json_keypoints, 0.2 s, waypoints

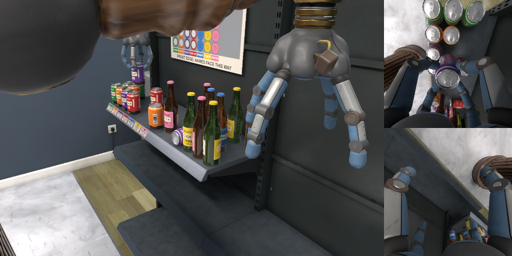R 504 -644 300, 0 0 -100, 0 100 0, 195, tips 0 -110 179, 109 0 179, 0 109 179, -109 0 179. L 704 468 233, -1 -1 -100, 65 76 -1, 59, tips 0 40 178, 41 0 178, 0 -38 178, -38 0 178. Base. Camera 81 -921 502, 53 76 -38, 82 -57 1
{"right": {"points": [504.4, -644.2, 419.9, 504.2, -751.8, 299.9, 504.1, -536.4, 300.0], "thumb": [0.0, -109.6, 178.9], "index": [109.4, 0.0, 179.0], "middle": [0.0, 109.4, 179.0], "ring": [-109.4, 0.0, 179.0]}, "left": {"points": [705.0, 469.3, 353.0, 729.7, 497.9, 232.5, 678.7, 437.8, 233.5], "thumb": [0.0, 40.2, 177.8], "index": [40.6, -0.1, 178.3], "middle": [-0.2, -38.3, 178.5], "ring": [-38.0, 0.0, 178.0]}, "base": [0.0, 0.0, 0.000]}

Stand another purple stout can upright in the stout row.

{"right": {"points": [503.9, -644.8, 419.2, 503.8, -752.4, 299.1, 503.7, -537.0, 299.3]}, "left": {"points": [708.8, 484.8, 344.3, 730.1, 508.8, 224.3, 688.2, 460.1, 224.3], "thumb": [0.0, 12.7, 163.5], "index": [-0.8, -0.1, 154.8], "middle": [0.1, 3.7, 154.0], "ring": [2.4, -0.3, 154.1]}, "base": [-0.2, -0.3, 0.000]}
